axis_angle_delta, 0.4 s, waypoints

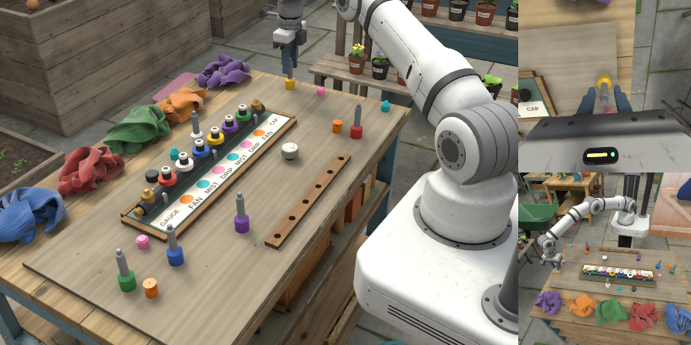R 703 -377 81, 0 0 -100, 12 -99 0, 34. Base. Camera -104 746 752, 51 -61 -61, -78 -62 -4

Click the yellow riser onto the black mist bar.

position: 0.0 0.0 0.0; rotation: 0.65 0.76 -0.03 0.4; gripper: 0.0
base: 0.0 0.0 0.0
